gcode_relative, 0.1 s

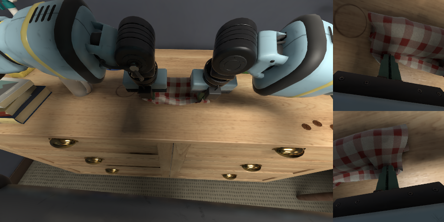R 520 -95 901, 34 3 -94, 4 -100 -1, 3. L 509 81 902, 34 2 -94, 7 -100 0, 3. Base. Head 4 53. Camera 219 5 1201, 61 5 -79, 7 -100 0

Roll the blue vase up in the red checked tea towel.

T1 G91 G1 X-0.1 Y0.0 Z-1.1 A0.0 B0.0 C0.0 S5.1
T2 G91 G1 X-0.3 Y0.1 Z-1.2 A0.0 B0.0 C0.0 S5.5
